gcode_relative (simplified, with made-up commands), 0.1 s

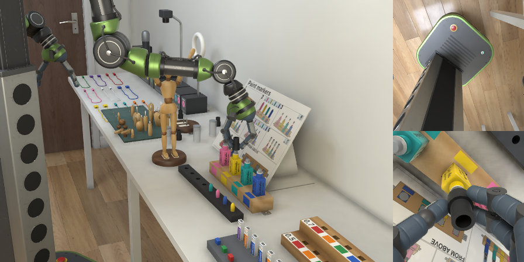R 313 -596 143, -2 9 -100, -25 96 9, 16, tips 0 -17 144, 12 17 146, -12 16 147. L 235 159 244, 0 0 -100, 57 -82 0, 126, tips 0 75 145, 12 -74 147, -12 -74 147. Base. Camera -928 -1288 697, 78 53 -34, 57 -82 1

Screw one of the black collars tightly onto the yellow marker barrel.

T1 G91 G1 X0.4 Y0.3 Z-4.2 A0.0 B0.0 C0.0 S1.3
